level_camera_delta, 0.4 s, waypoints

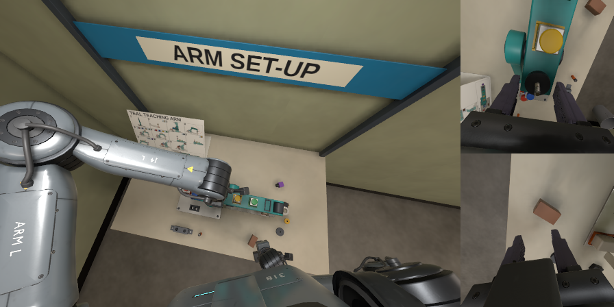R 141 833 -156, 0 100 0, -19 0 98, 46. L -42 634 67, 0 100 0, -19 0 -98, 55. Base. Camera 1704, 0 93 36, 100 0 0

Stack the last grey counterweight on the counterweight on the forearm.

R557522529500494501518 L483444502499484500500 B500500500
